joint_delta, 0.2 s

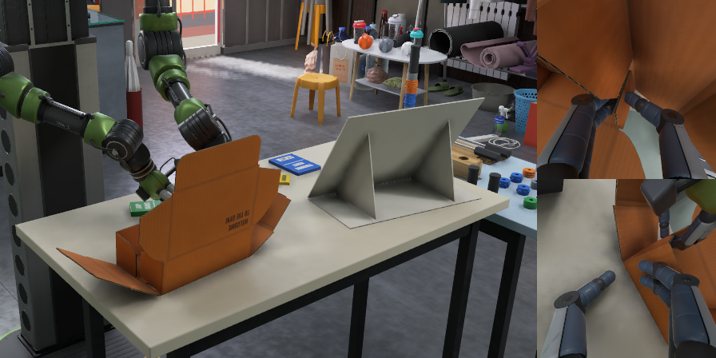R joints -43 -6 78 19 -48 33, 429 88 830, 75 33 -58, 66 -33 67, 32, tips 0 -24 145, 12 24 147, -12 26 147. L joints -16 0 78 -37 -58 -49, 559 121 848, 55 -29 -78, 12 96 -27, 0, tips 0 5 142, 12 -8 148, -12 -8 147. Torso joints 784. Base. Camera 1690 -741 1555, -71 60 -38, 63 77 3

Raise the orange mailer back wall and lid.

R503503499502495497505t500500500i500507502m500504501 L497500471488517525500t500483492i500523487m500521490 B500500500
